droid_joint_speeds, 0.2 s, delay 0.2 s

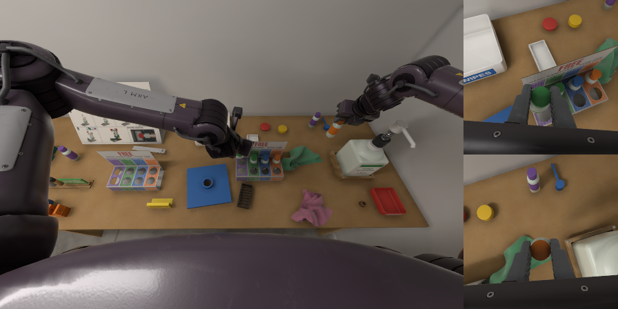R joints 105 68 -113 92 -59 -10 -56, 586 -426 244, 43 -9 -90, -21 -98 0, 24. L joints 99 21 -111 115 -53 -37 -28, 487 -35 234, 59 -27 -76, -42 -91 -1, 24. Torso joints 824. Base. Head 0 57. Camera 126 -3 721, 54 0 -84, 0 -100 0

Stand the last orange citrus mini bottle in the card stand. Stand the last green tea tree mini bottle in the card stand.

[0.00, 0.00, 0.00, 0.01, 0.00, -0.01, 0.01, 0.83, -0.32, -0.37, -0.21, -0.38, 0.38, -0.17, -0.29, 0.83, 0.000, 0.000, 0.000, 0.00, 0.00, 0.00]
